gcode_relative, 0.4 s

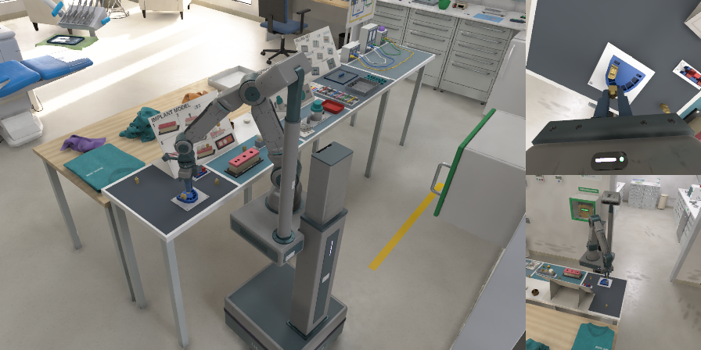R 354 278 80, 0 -1 -100, 64 -76 1, 14. Base. Camera -815 1037 1179, 56 -57 -60, -70 -71 3

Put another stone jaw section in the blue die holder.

G91 G1 X-1.9 Y0.1 Z-19.2 A-0.1 B0.0 C-1.0 S0.0
